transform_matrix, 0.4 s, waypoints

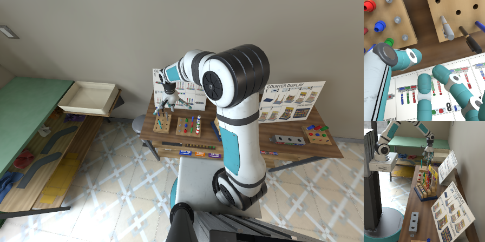R 492 310 195, 0 -1 -100, 95 30 -1, 21, tips 0 -19 147, 112 -37 129, 11 15 147, -11 15 147, -113 -37 129. Base. Camera 9 196 843, 51 5 -86, 10 -99 0
matrix: -0.303 0.953 -0.003 0.492 0.953 0.303 -0.008 0.310 -0.007 -0.005 -1.000 0.195; gripper: 0.021; thumb: 0.000 -0.019 0.147; index: 0.112 -0.037 0.129; middle: 0.011 0.015 0.147; ring: -0.011 0.015 0.147; little: -0.113 -0.037 0.129
base: 0.000 0.000 0.000

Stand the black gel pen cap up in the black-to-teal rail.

matrix: -0.314 0.949 0.002 0.519 0.949 0.314 -0.001 0.388 -0.002 0.002 -1.000 0.169; gripper: 0.020; index: 0.113 -0.036 0.130; little: -0.114 -0.037 0.128
